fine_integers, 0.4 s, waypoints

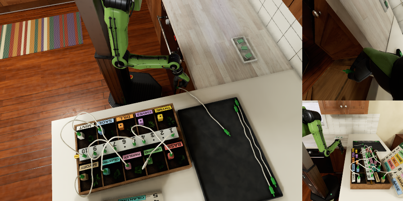R 364 -234 860, -22 -37 -90, 88 31 -35, 4, tips 15 32 124, 16 57 126, 6 44 75, -10 40 66. Base. Camera 294 -851 1934, -7 43 -90, 99 12 -2
36353,-23368,86011,16884,25256,-6910,354,1540,3206,12418,1595,5742,12607,614,4378,7452,-994,4000,6599,0,0,0

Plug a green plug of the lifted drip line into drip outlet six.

37157,-23551,93682,16792,24926,-6929,0,1728,4983,11814,1913,4066,11822,615,4388,7077,-994,4000,6299,2,0,-2
